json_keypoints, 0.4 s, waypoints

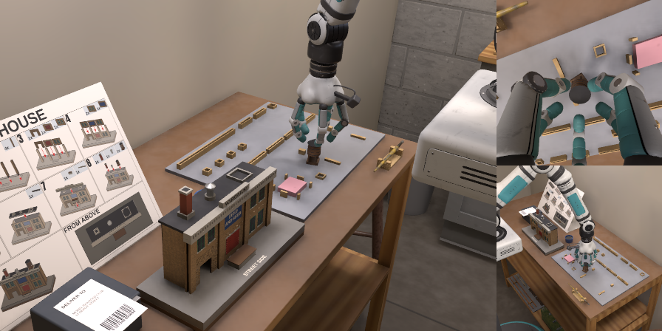R 495 -178 84, 0 0 -100, 95 32 0, 50, tips 0 -33 146, 31 -10 147, 20 27 147, -19 26 146, -31 -10 147. Base. Camera -16 952 690, 45 -74 -49, -84 -54 4
{"arm": {"points": [495.1, -178.4, 204.1, 461.6, -189.3, 84.2, 528.0, -167.2, 84.1], "thumb": [0.0, -32.8, 146.4], "index": [31.0, -10.1, 146.6], "middle": [19.6, 26.8, 146.7], "ring": [-19.4, 26.5, 146.5], "little": [-31.2, -10.2, 146.7]}, "base": [0.0, 0.0, 0.000]}

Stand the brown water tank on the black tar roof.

{"arm": {"points": [493.5, -176.8, 176.1, 467.4, -185.7, 55.8, 522.1, -169.0, 56.3], "thumb": [0.0, -25.4, 146.4], "index": [24.0, -7.4, 146.7], "middle": [15.3, 21.0, 146.8], "ring": [-15.2, 21.1, 146.5], "little": [-24.2, -7.6, 146.7]}, "base": [-0.1, 0.0, 0.000]}
